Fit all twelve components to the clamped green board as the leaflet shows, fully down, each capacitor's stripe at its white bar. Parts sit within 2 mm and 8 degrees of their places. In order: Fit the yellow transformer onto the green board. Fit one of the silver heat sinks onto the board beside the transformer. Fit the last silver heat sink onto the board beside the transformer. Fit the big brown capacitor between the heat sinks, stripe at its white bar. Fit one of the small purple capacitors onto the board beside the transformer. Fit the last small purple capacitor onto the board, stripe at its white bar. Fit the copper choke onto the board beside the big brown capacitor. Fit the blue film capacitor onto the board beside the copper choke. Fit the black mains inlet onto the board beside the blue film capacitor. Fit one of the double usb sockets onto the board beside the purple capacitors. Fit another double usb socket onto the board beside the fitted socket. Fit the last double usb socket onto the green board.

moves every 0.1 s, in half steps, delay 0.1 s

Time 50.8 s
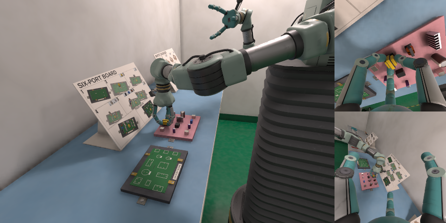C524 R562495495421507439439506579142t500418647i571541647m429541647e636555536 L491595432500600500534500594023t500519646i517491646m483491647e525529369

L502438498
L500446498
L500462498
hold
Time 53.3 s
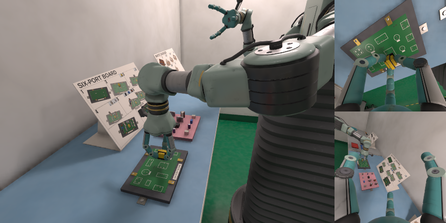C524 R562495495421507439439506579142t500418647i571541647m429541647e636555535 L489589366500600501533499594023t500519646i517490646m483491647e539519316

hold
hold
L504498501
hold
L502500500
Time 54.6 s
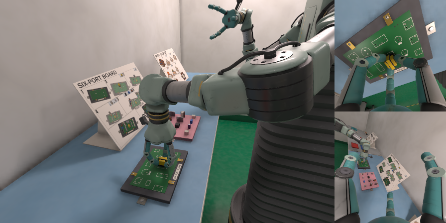C524 R562495495421507439439506579142t500418647i571541647m429541647e636555535 L489596366500600500534500594023t500519646i517490646m483491647e539522317

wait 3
L502498500
L502500500
L502502500
L502502500
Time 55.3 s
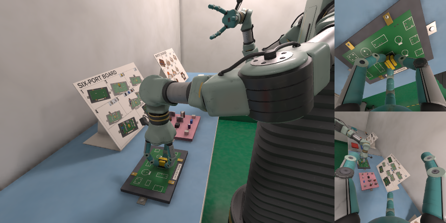C524 R562495495421507439439506579142t500418647i571541647m429541647e636555536 L489597366500600500534500594023t500519646i517490646m483491647e539522317

hold
hold
Lt500495498i491503496m510504496
L502496500t500498500i497501499m503501499
Lt500501500i501500500m499500500
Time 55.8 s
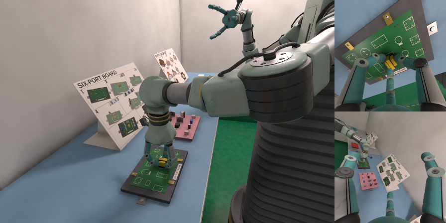C524 R562495495421507439439506579142t500418647i571541647m429541647e636555535 L489597366500600500534500594023t500519646i517490646m483490647e539522318

Lt500502500i502499500m498499500
Lt500503500i503498500m497498500
Lt500504500i503498500m497498500
Lt500503500m497498500
Lt500502500i502499500
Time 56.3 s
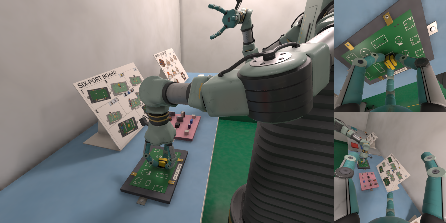C524 R562495495421507439439506579142t500418647i571541647m429541647e636555535 L489597366500600500534500594030t500523646i520489647m480489647e539522318

Lt500501500
Lt500501500
L502494500
L502484500
L502472500
L502454500
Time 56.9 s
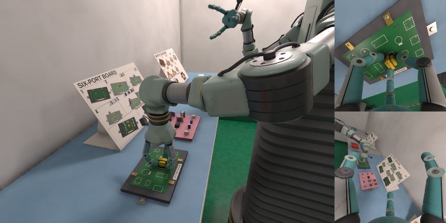C524 R562495495421507439439506579142t500418647i571541647m429541647e636555535 L489597366500600500534500594034t500525646i522488647m478488647e539522318

L504442503500498500500
L507442516500488500500
L513450535500476500500
L522464572500464500500
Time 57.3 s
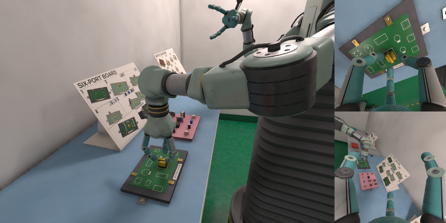C524 R562495495421507439439506579142t500418647i571541647m429541647e636555535 L489590366500600500532500595034t500525646i522487647m478488647e539519317

L530474604500456500500
L535482630500450500500
L539488641500448500500e459534590
L540494643500446500500
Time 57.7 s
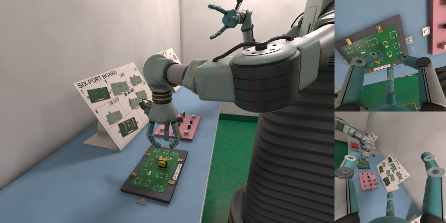C524 R562495495421507439439506579142t500418647i571541647m429541647e636555535 L492585379500600500512500599034t500525646i522487647m478488647e535520323

L542496643500446500500
L542496643500446500500
L542496643500446500500
L540496643500446500500
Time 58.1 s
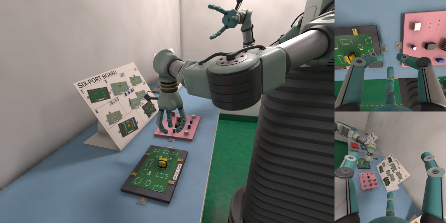C524 R562495495421507439439506579142t500418647i571541647m429541647e636555536 L498585401500600500484500599034t500525646i522488647m478488647e529525337

L540496643500446500500
L540500643500448500500e480506629
L539504639500448500500e486500628
L534512615500452500500
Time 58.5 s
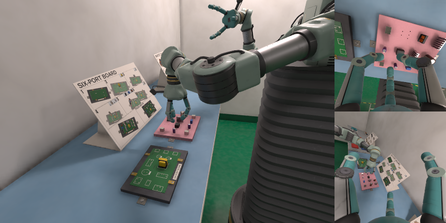C524 R562495495421507439439506579142t500418647i571541647m429541647e636554536 L504585423501600500457500590034t500525646i522488647m478488647e525528356

L527518587500456500500
L518516553e503510554
hold
L505502507502494502500
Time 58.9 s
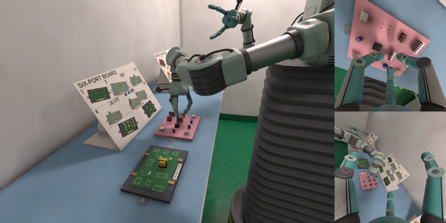C524 R562495495421507439439506579142t500418647i571541647m429541647e636554536 L508587439501600500437501578034t500525646i522488647m478488647e525529370

hold
hold
hold
Lt500496500i496502500m504502500
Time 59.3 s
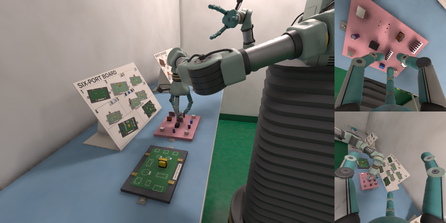C524 R562495495421507439439506579142t500418647i571541647m429541647e636554536 L509588440500600500435500576034t500525646i522488647m478488647e525529371

Lt500498500i496502499m504502499
Lt500495498i492504497m508505497
Lt500499500i499501500m502501500
Lt500497499i496502499m504502499
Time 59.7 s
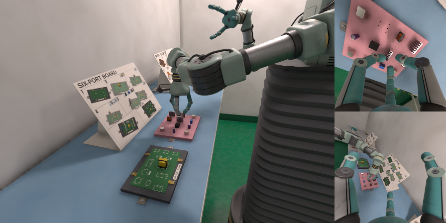C524 R562495495421507439439506579142t500418647i571541647m429541647e636554536 L509588440500600500435500576024t500521645i517490645m484491645e525529371

Lt500500501i502499501m498499501
Lt500499500i498501499m502501499
Lt500500501i502499501m498499501
Lt500500501m498499501
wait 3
L500520498
L500538498
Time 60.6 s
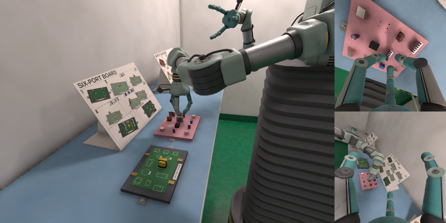C524 R562495495421507439439506579142t500418647i571541647m429541647e636554536 L509588440500600500435500576025t500521647i518490646m482490647e525529371

L500550498
L500546498
L500530498
Le501504506
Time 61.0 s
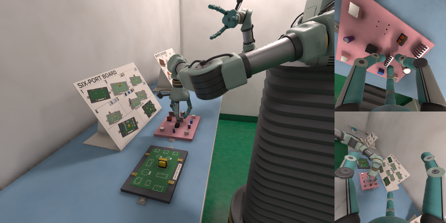C524 R562495495421507439439506579142t500418647i571541647m429541647e636555536 L509595440500600500435500576025t500521647i518490646m482490647e526533371

L502504498
hold
hold
hold
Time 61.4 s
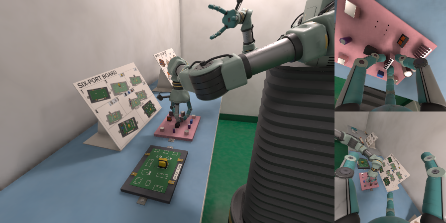C524 R562495495421507439439506579142t500418647i571541647m429541647e636555536 L509596440500600500435500576025t500521647i518490646m482490647e526533371

Lt500495500i497502500m504502500
Lt500494500i496502500
Lt500494500m505503500
Lt500494500i496502500m505503500
Lt500494500i496502500m505503500
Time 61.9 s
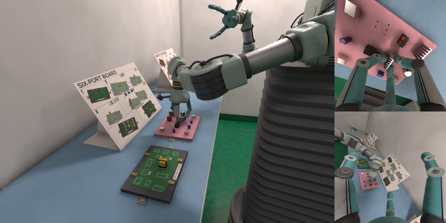C524 R562495495421507439439506579142t500418647i571541647m429541647e636555536 L509596440500600500435500576017t500515647i515491646m486492647e526533371

Lt500494500i501500500m505503500
Lt500500499m503502499
Lt500495497i495504497m505503497
Lt500494496i491505496m506504495
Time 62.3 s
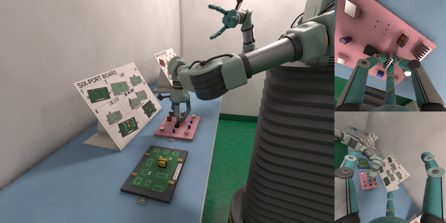C524 R562495495421507439439506579142t500418647i571541647m429541647e636555536 L509596440500600500435500576012t500512648i515491647m489493648e526533371

Lm505503496
Li493504497
Lm506503498
hold
hold
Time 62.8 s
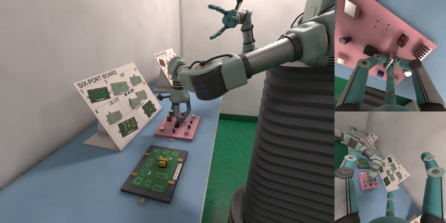C524 R562495495421507439439506579142t500418647i571541647m429541647e636555536 L509596440500600500435500576010t500511647i513492646m489494646e526533371

L501488496i492504497m506503497
L501476496
L501456496i492505496
L501440496
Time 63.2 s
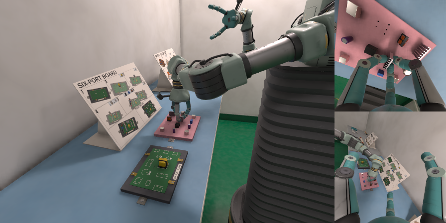C524 R562495495421507439439506579142t500418647i571541647m429541647e636555536 L509595440500600500435500576010t500511646i513492647m490495646e526532371

L499440485m506502497
L494448468i492506495m506501497
L485464434t500494497i491506495
L478474399
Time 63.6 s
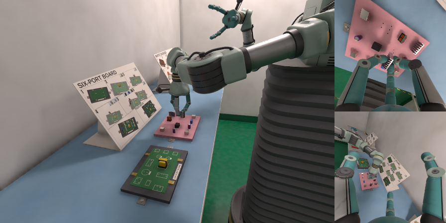C524 R562495495421507439439506579142t500418647i571541647m429541647e636555536 L508587437500600500435500576009t500511646i513492647m490496646e524527369

L471486372i492506496m506500498
L470490359
L469496353i491506495
L467498352i491507495
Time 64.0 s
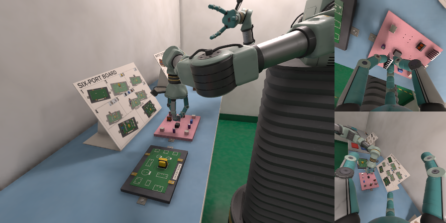C524 R562495495421507439439506579142t500418647i571541647m429541647e636555536 L504584419500600500435499576008t500510646i514492647m491495646e524524354

L467498350498500498500
L467498350
L467496350
L467498352
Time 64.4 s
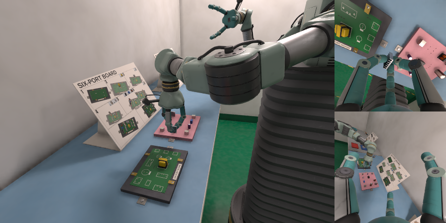C524 R562495495421507439439506579142t500418647i571541647m429541647e636555536 L498585397500600500435500576008t500510646i514492647m491495646e529522335

L467498352
L469498353
L469502355
L471506361t501495498i490507494m506499498
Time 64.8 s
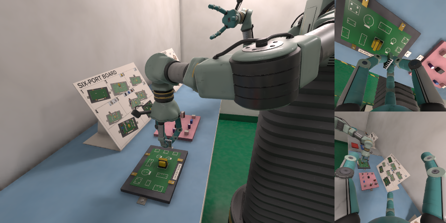C524 R562495495421507439439506579142t500418647i571541647m429541647e636555536 L493585374501600500435501576008t500510646i514492647m491495646e535518321

L476514387
L482520417
L492528451500500502500
L497530475
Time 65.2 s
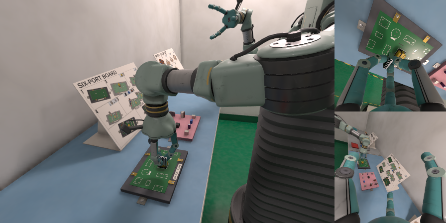C524 R562495495421507439439506579142t500418647i571541647m429541647e636555536 L489587357501600500435501576008t500510646i514492647m491495646e541516312

L502522492
L502512498
hold
hold
